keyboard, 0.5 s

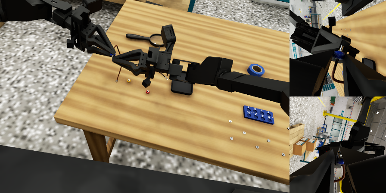R -41 361 393, -99 -2 15, -5 -88 -48, 8. L -57 350 409, 86 31 -40, -17 92 36, 13. Camera 565, 7 79 60, 100 -8 0

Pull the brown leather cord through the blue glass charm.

R> a3 f1 s5 q1 L> d1 s2 x10
